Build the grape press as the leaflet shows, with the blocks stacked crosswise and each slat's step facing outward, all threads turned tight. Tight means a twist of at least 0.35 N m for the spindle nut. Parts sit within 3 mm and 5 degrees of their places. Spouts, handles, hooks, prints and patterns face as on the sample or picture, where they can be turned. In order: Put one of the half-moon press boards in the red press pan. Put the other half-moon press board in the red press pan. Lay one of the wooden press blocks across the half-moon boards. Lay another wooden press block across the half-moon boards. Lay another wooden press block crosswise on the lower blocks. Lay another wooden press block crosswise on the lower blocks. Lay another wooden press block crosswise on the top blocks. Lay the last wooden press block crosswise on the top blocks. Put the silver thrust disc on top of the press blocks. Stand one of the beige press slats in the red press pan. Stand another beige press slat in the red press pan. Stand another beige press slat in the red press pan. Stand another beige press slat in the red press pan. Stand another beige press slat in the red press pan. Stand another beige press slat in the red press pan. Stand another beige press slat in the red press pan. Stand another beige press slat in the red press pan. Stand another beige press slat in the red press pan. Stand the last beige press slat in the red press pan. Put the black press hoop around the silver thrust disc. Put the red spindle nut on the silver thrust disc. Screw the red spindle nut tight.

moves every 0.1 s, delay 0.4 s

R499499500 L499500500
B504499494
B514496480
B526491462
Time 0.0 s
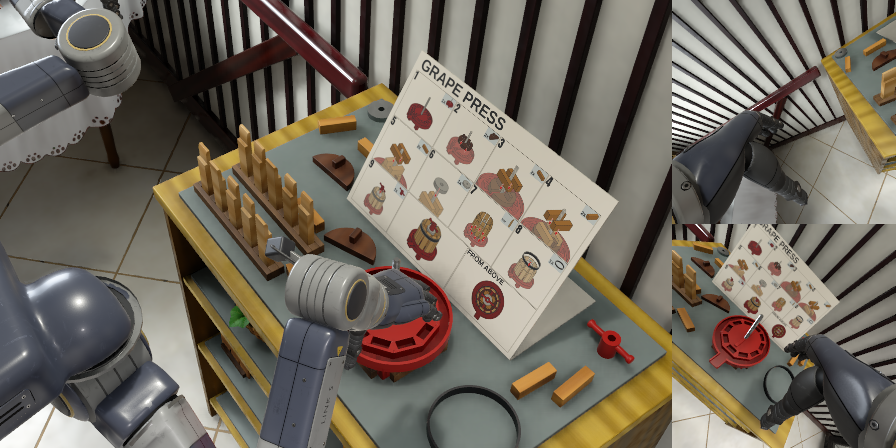C547 R518717410500600500569500572096t515488623i521606624m504606625r487607622l472604602e488717333 L399712566500600500431500428096t515512623i521394624m504394625r487393622l472396602e425669491

B535488449
R505503500 B538487445
B535488450
B525491463
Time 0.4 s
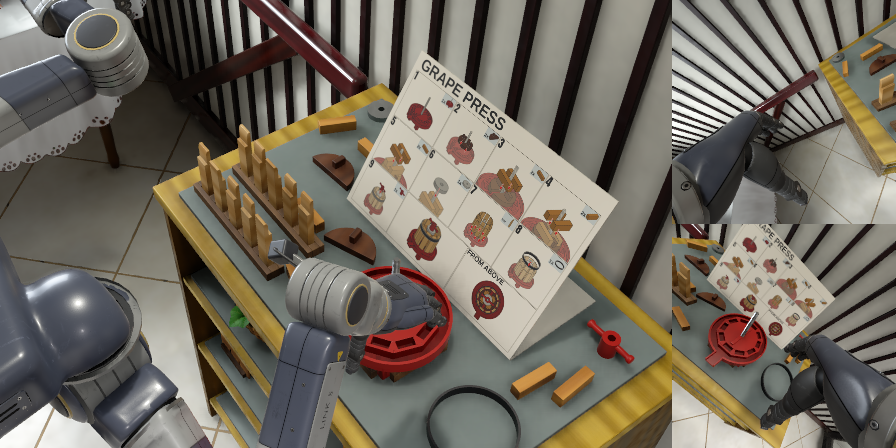C547 R522716405500600500573500568096t515488623i521606624m504606625r487607622l472604602e489717330 L412712568501600500427501432096t515512623i521394624m504394625r487393622l472396602e435670492

B511496482
hold
L491498500
hold
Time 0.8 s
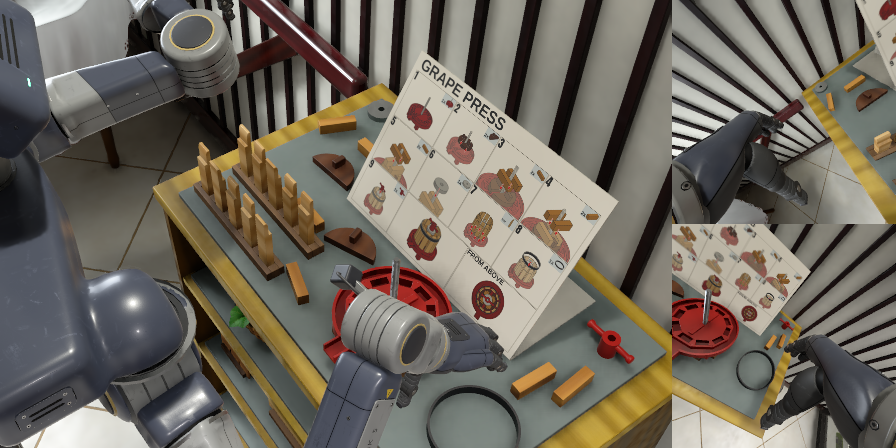C547 R538718393499600500582501557096t515488623i521606624m504606625r487607622l472604602e491717324 L451713569499600500418499443096t515512623i521394624m504394625r487393622l472396602e457670491

hold
hold
hold
hold
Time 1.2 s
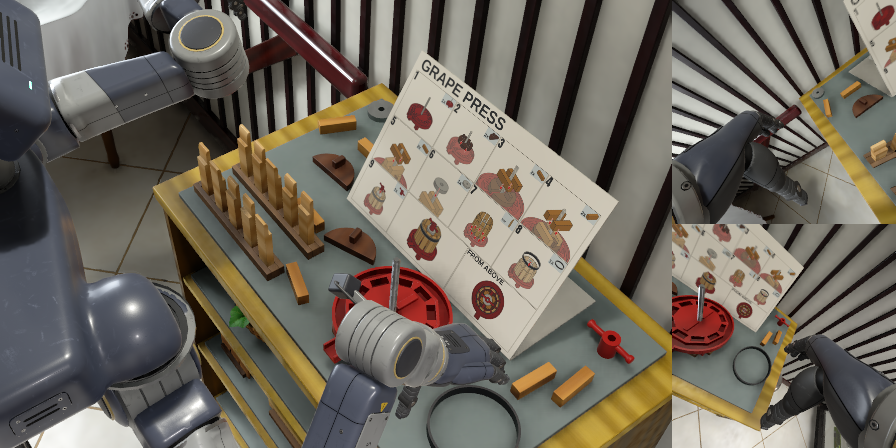C547 R535717390500600500583500556096t515488623i521606624m504606625r487607622l472604602e491717322 L451712568500600500417500444096t515512623i521394624m504394625r487393622l472396602e462669490

hold
hold
hold
Li499500500m500504500
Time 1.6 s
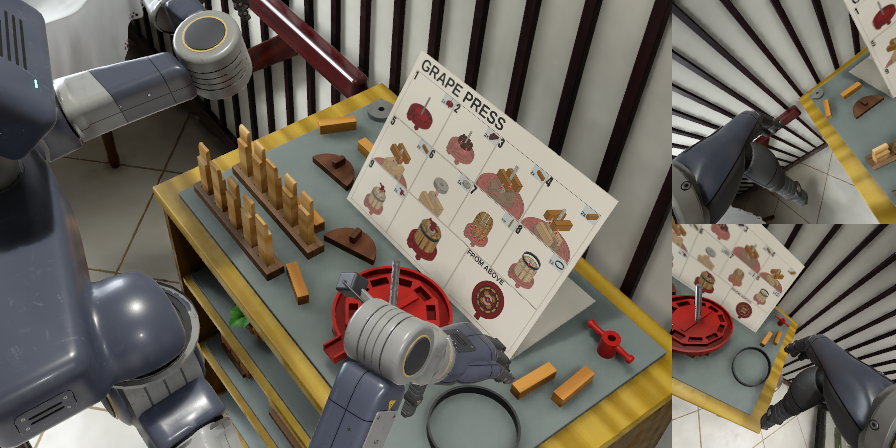C547 R537718391500600500583500556096t515488623i521606624m504606625r487607622l472604602e491717322 L453712568500600500417500444096t515512623i521394624m504394625r487393622l472396602e462670490

Li498500500m500524497r500516501l500505502
Li496500500m501550480r500543492l502529507
Li495500500m502554456r502561465l506557491
Lm502532457r503546448l507557463
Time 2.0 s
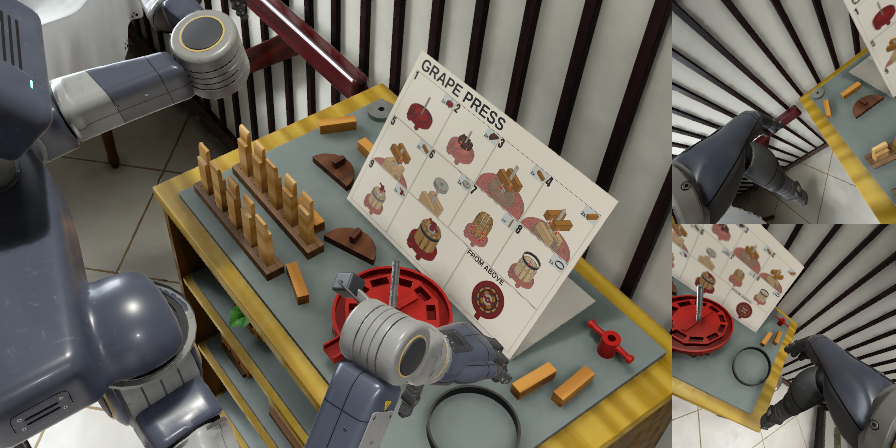C547 R537717391500600500583500556096t515488623i521606624m504606625r487607622l472604602e491717322 L453712568500600500417500444096t515512623i521394624m504395625r487393622l472396602e462669490

Lm501511475l504531455
Ll500507469
Lm500501495l500500490
Lr500499496l501499495
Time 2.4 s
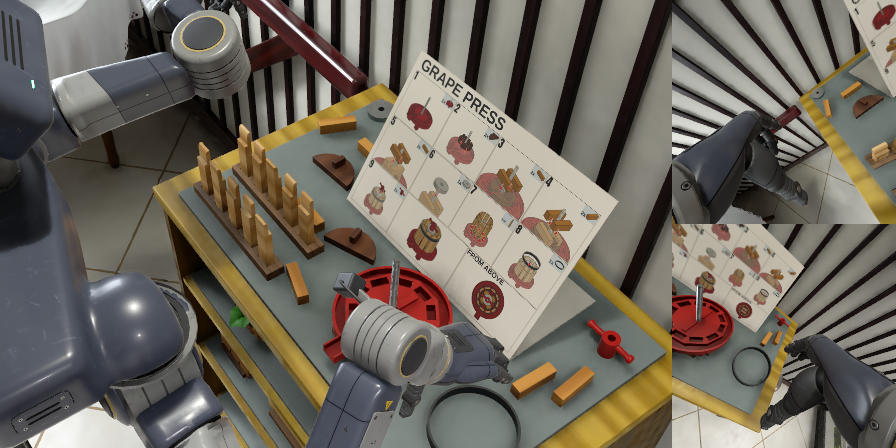C547 R537717391500600500583500556096t515488623i521606624m504606625r487607622l472604602e491717322 L453712568500600500417500444072t515512623i516396624m506454585r489457588l478455592e462669490

hold
L497498502500498500500r500500498l500500498
L495496504501495500500r500500499e501506501
L493493507502493499500e501510503
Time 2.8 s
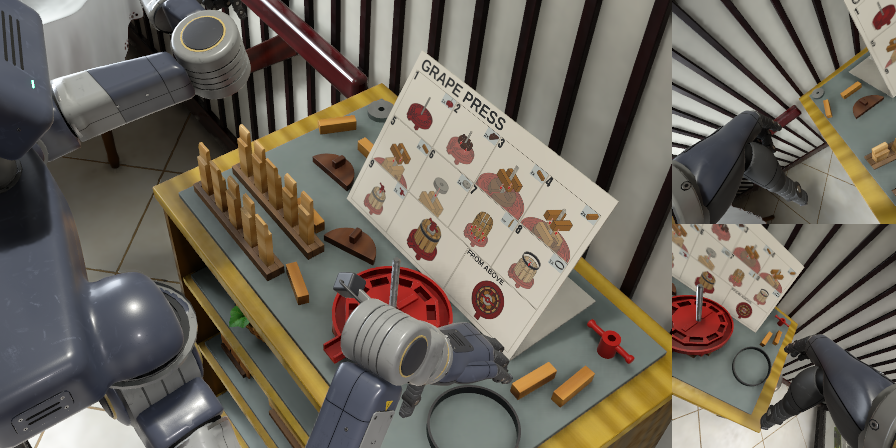C547 R537717391500600500583500556096t515488623i521606624m504606625r487607622l472604602e491717322 L453712568500600500417500444071t515512623i515396624m506456575r490460569l479462562e462669490

L492491509502491498500e501512504
L491489511503488498500l500499500e501514504
L491486512504487498500e501517504
L491482513505485497500e500521506
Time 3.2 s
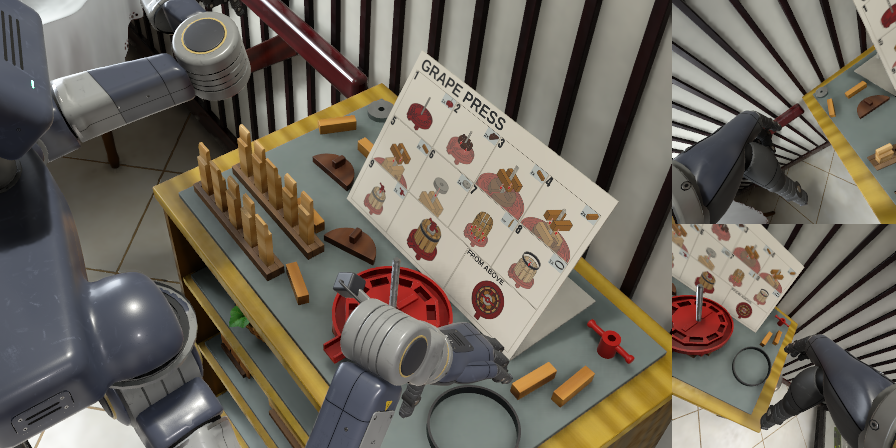C547 R537717391500600500583500556096t515488623i521606624m504606625r487607622l472604602e491717322 L452711570500600501420500440071t515512623i515396624m506456574r490460566l478461560e462670490

L491479514506484496500e500524506
L494476513507484495500e499524506
L498473511508484493500e498526505
L502471509510485492500e497530505
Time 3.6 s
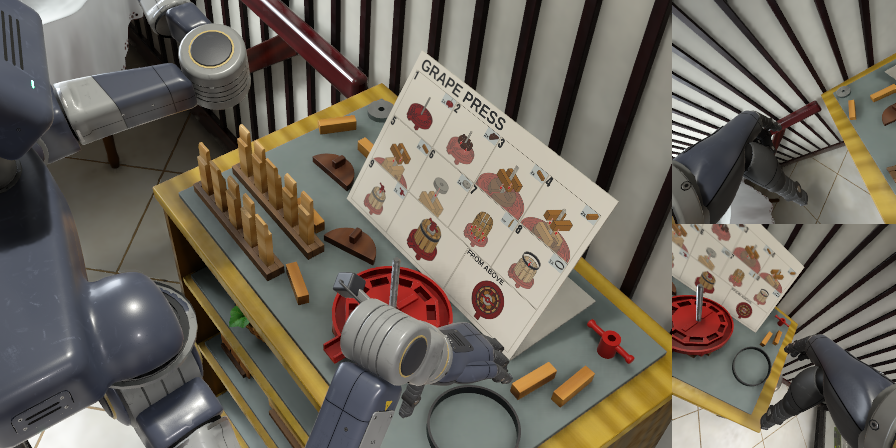C547 R537717391500600500583500556096t515488623i521606624m504606625r487607622l472604602e491717322 L448704576503600507434507425071t515512623i515396624m506456574r490460566l478461560e463679493

L507470507511486491500e494533507
L514470503510488490500e493535506
L521470498510491489500e490533508
L527472494510494488500e488533508
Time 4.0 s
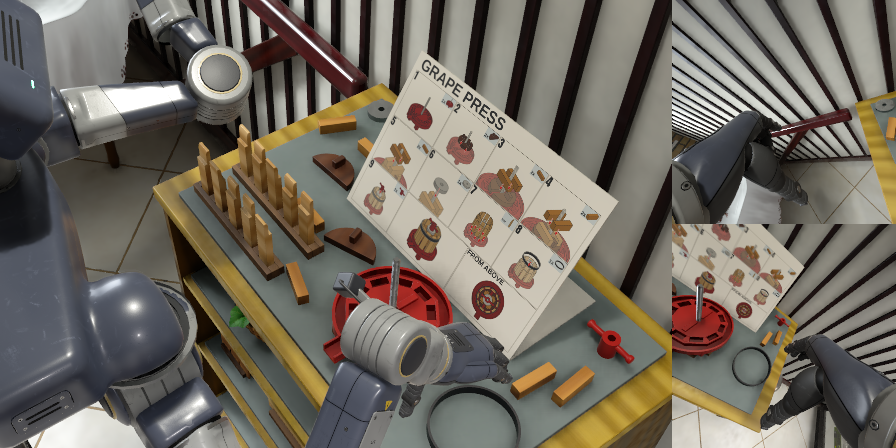C547 R537717391500600500583500556096t515488623i521606624m504606625r487607622l472604602e491717322 L448693581509597521455523413071t515512623i515396624m506456574r490460566l478461560e462690495

L532475490510498488500e486533508
L534480487510502490500e482532511
L532486486509506494500e476529517
L524492489508510499500e469524526
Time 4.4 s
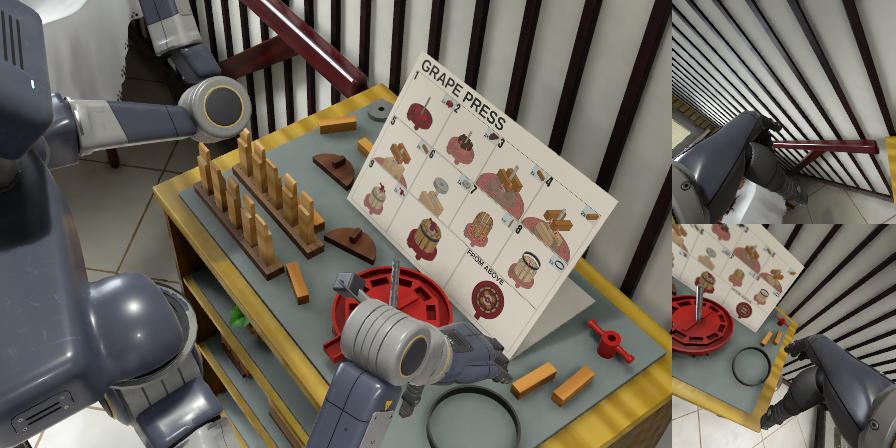C547 R537717391500600500583500556096t515488623i521606624m504606625r487607622l472604602e491717322 L458679581520591537473542413071t515512623i515396624m506456574r490460566l478461560e458704499

L511499495507513506500e463518533
L497505503507513512500e459512535
L486509508506513516500e456507534
L479514510505512519500e454503532
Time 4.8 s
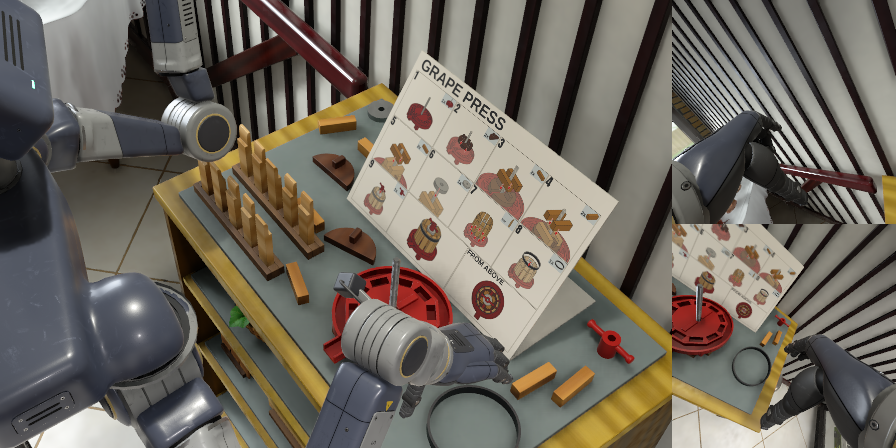C547 R537717390500600500583500556096t515488623i521606624m504606625r487607622l472604602e491717322 L472673576531583547471555422071t515512623i515396624m506456574r490460566l478461560e448717506

L476518509503512520500e453502528
L474522508502512520500e452501523
L472525506500511519500e452502517
L471529505497511518500e453502513
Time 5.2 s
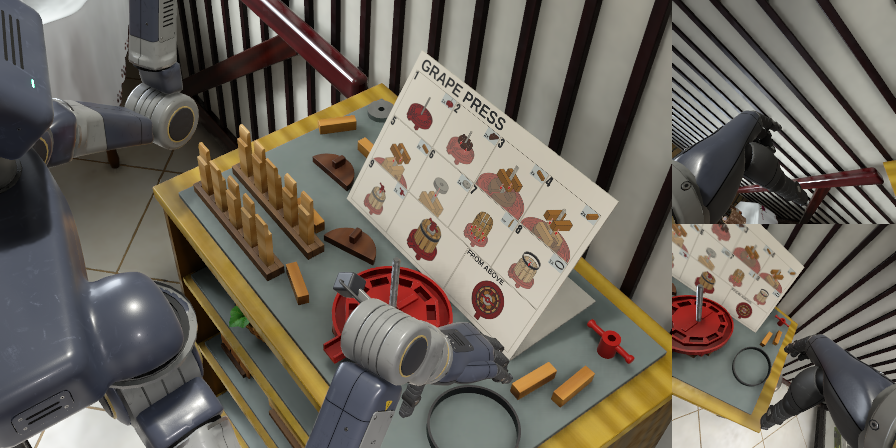C547 R537717391500600500583500556096t515488623i521606624m504606625r487607622l472604602e491717322 L468677578520584550445552435071t515512623i515396624m506456574r490460566l478461560e429720521

L472533502495510515500e455503508
L474536499493508512500e457506503
L477539496491506509500e459507499
L480541494488504506500e462508495
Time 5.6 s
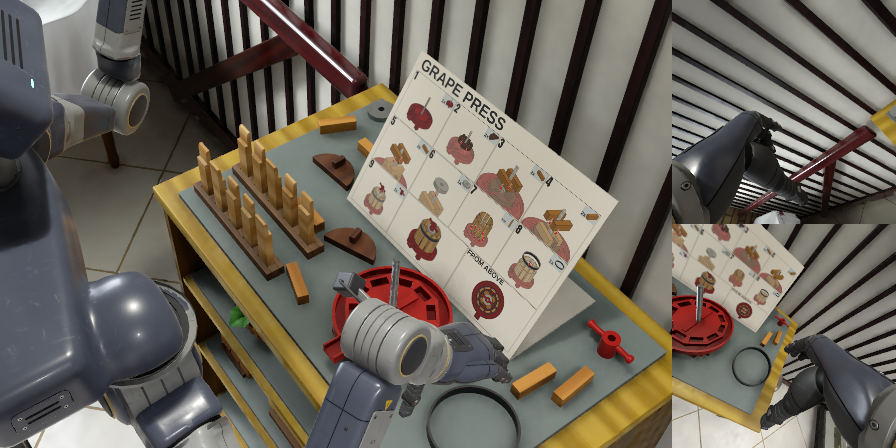C547 R537717391500600500583500556096t515488623i521606624m504606625r487607622l472604602e491717322 L457688581503587548422532447071t515512623i515396624m506456574r490460566l478461560e409721529

L484543490486502503500e466509492
L488543487485500500500e470510490
L492540486485498498500e474511488
L495535485486497496500e479510488
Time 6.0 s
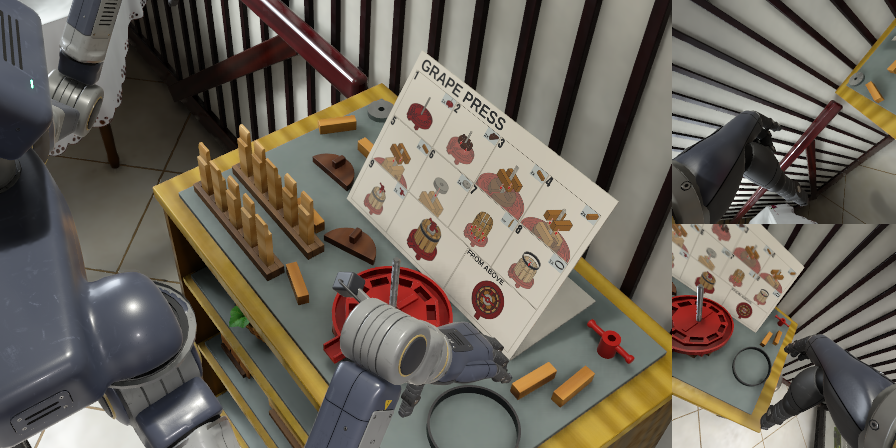C547 R537717391500600500583500556096t515488623i521606624m504606625r487607622l472604602e491717322 L446706580494593537413513452071t515512623i515396624m506456574r490460566l478461560e390725529

L497530485487497496500e483509489
L498524487489497496500e488508491
L499518489491497497500e491506493
L499513491494498498500e494504495
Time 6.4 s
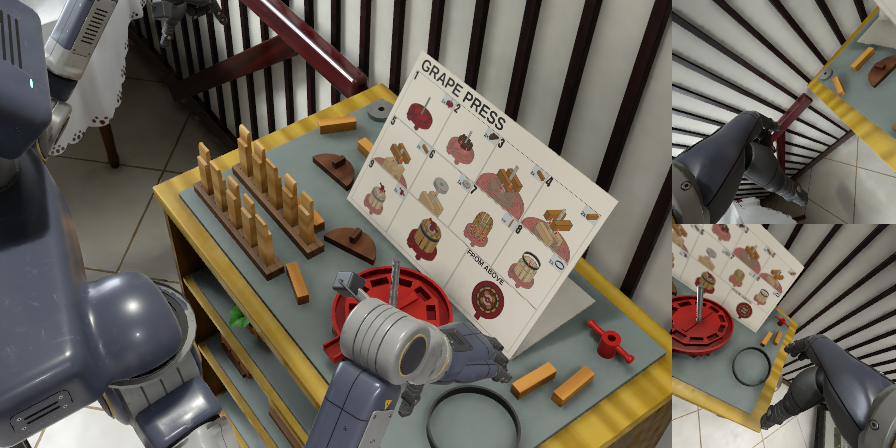C547 R537717391500600500583500556096t515488623i521606624m504606625r487607622l472604602e491717322 L443724573495599515415504448071t515512623i515396624m506456574r490460566l478461560e378729524

L500507495496499499500e497502497
L499502498498499499500e499500499
hold
hold
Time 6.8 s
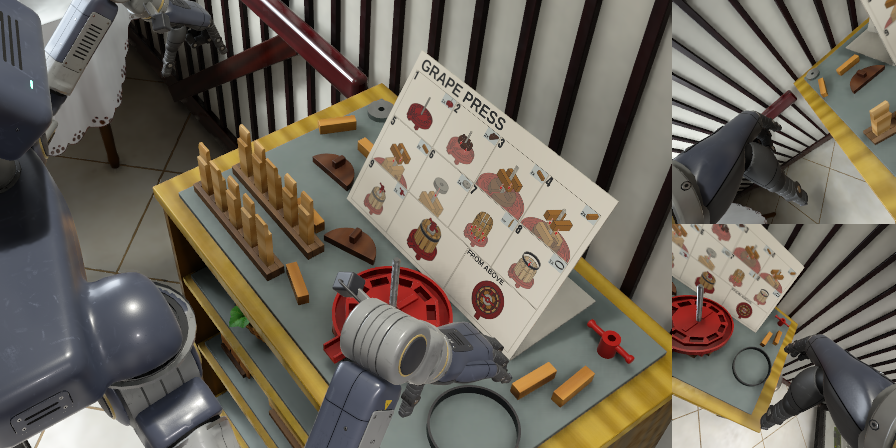C547 R537717391500600500583500556096t515488623i521606624m504606625r487607622l472604602e491717322 L443732568499600502417500445071t515512623i515396624m506456574r490460566l478461560e375732521

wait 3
L499499499
hold
L499499499
hold
hold
L507496495500502500500t500494501i500507501
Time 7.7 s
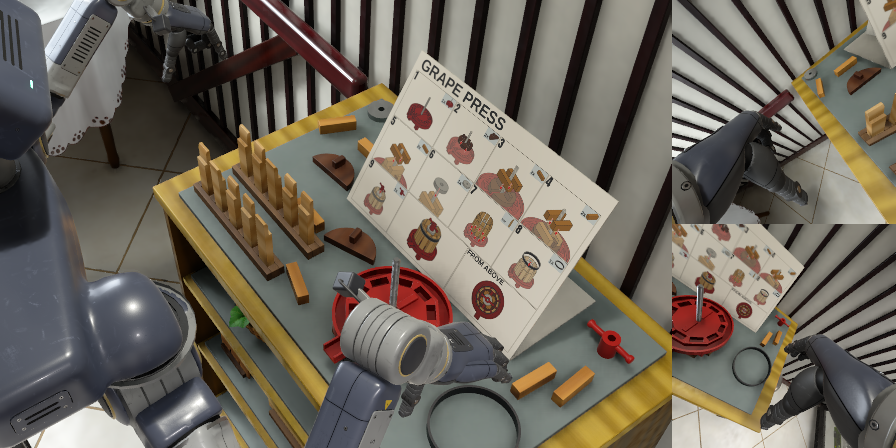C547 R537717391500600500583500556096t515488623i521606624m504606625r487607622l472604602e491717322 L443733567500600500417500444071t515512623i515396624m506456574r490460566l478461560e373733520

L518494490499505499500t500488501i500512501
L530499483498509499500t500487501i500511500
L540506478497513498500t500487500i500506499
L545510475496516498500t500487500i500508499
L545512475495517498500t500487500i500511500
L544512475495517498500t500488500i500511500e523497505
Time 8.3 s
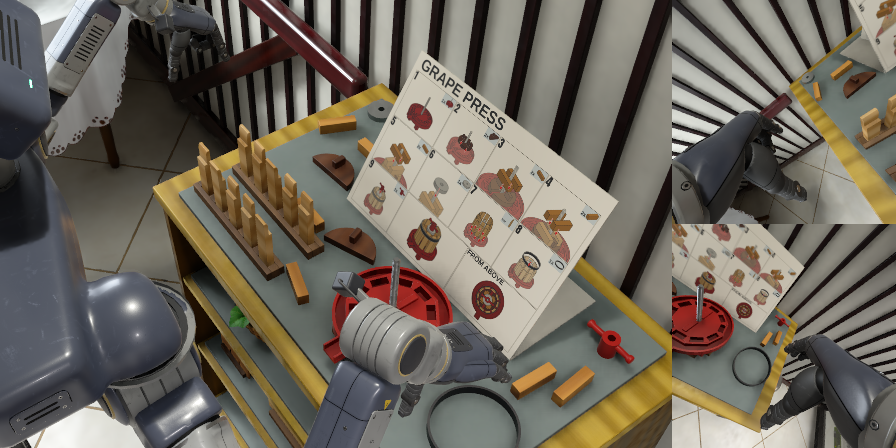C547 R537717391500600500583500556096t515488623i521606624m504606625r487607622l472604602e491717322 L448732565501600499414500448057t515503624i515407627m506456574r490460566l478461560e377732522

L543512475495518498500t500490500i500512500e523496505
L540512473495518498500t500498500i500505500e525497504
L538512471495518498500t501483497i502518496m500500498r500500498l501500498e526498502
L536512468495518499500t500498500i500502500m500500501r500501500l501500500
